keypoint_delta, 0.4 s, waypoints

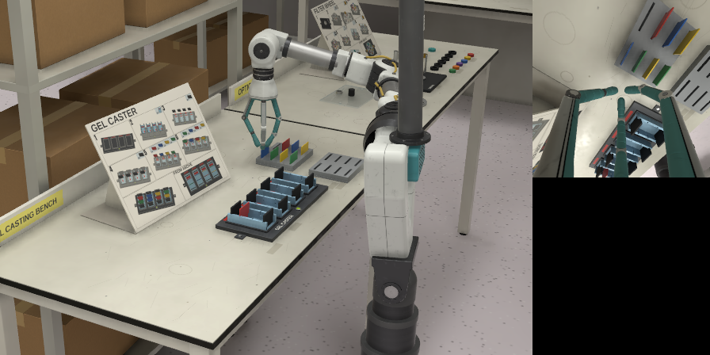R 2 968 2403, 0 100 -1, 89 0 -46, 15, tips 0 -14 199, 12 7 200, -12 7 199. Base. Camera 1953, 1 41 91, 100 -1 0

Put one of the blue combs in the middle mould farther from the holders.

R509519572497500504505501501t500499500i499500500m500500500 B500500500
